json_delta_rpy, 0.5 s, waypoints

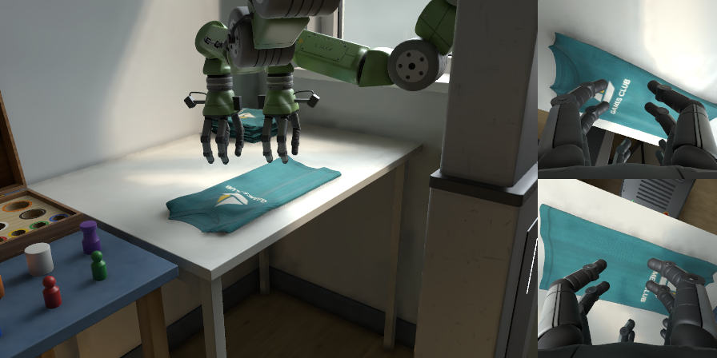R 394 -128 100, -6 5 -100, -33 94 7, 56, tips 19 -36 147, 18 36 146, -18 36 146, -18 -36 146. L 503 -46 99, -7 5 -100, 35 -94 -7, 55, tips 19 35 147, 18 -35 147, -18 -36 147, -18 35 146. Base. Camera -290 725 455, 61 -71 -36, -77 -64 -3

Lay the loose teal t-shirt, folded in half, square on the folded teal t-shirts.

{"right": {"position": {"x": -30.9, "y": 37.0, "z": -15.8}, "rotation": {"roll": -2.3, "pitch": -3.1, "yaw": -17.6}, "index": {"index_x": 0.0, "index_y": -0.1, "index_z": 0.1}, "middle": {"middle_x": 0.0, "middle_y": 0.5, "middle_z": 0.1}, "ring": {"ring_x": 0.0, "ring_y": -0.4, "ring_z": 0.2}}, "left": {"position": {"x": -3.8, "y": -35.9, "z": -15.3}, "rotation": {"roll": -2.3, "pitch": -3.5, "yaw": -17.9}, "thumb": {"thumb_x": 0.0, "thumb_y": 0.7, "thumb_z": 0.1}, "index": {"index_x": 0.0, "index_y": -0.3, "index_z": 0.0}, "middle": {"middle_x": 0.0, "middle_y": -0.6, "middle_z": 0.0}, "ring": {"ring_x": 0.0, "ring_y": 0.1, "ring_z": 0.3}}}
